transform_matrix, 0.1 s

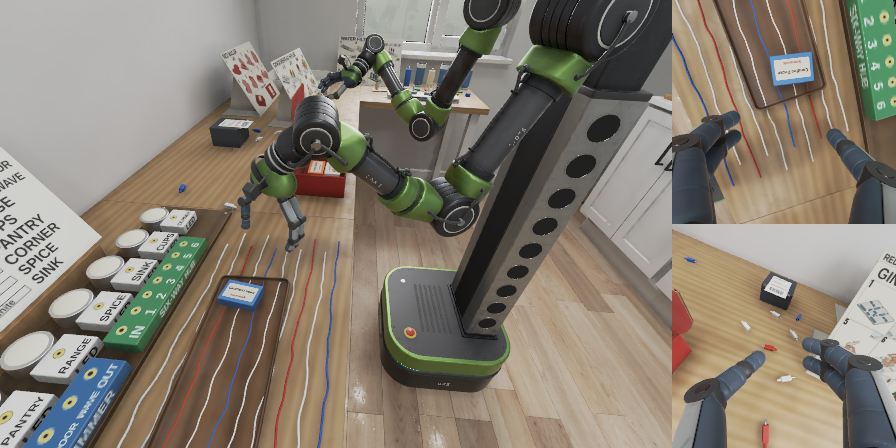R 554 -384 195, 85 3 -53, 26 -90 36, 40, tips 0 -29 146, 12 28 147, -12 28 146. L 588 366 119, 13 17 -98, 93 -37 6, 95, tips 0 57 146, 12 -55 147, -12 -55 147. Base. Camera 436 817 506, 3 -79 -62, -100 -7 4
right matrix: 0.469 0.256 0.846 0.554 0.438 -0.899 0.029 -0.384 0.767 0.357 -0.533 0.195; gripper: 0.040; thumb: 0.000 -0.029 0.146; index: 0.012 0.028 0.147; middle: -0.012 0.028 0.146
left matrix: 0.351 0.927 0.130 0.588 0.913 -0.370 0.173 0.366 0.209 0.058 -0.976 0.119; gripper: 0.095; thumb: 0.000 0.057 0.146; index: 0.012 -0.055 0.147; middle: -0.012 -0.055 0.147
base: 0.000 0.000 0.000

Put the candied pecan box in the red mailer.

right matrix: 0.469 0.256 0.845 0.554 0.438 -0.898 0.028 -0.384 0.767 0.357 -0.533 0.195
left matrix: 0.189 0.980 0.056 0.630 0.947 -0.197 0.255 0.439 0.262 0.005 -0.965 0.113; thumb: 0.000 0.057 0.145; index: 0.012 -0.056 0.147; middle: -0.012 -0.056 0.147
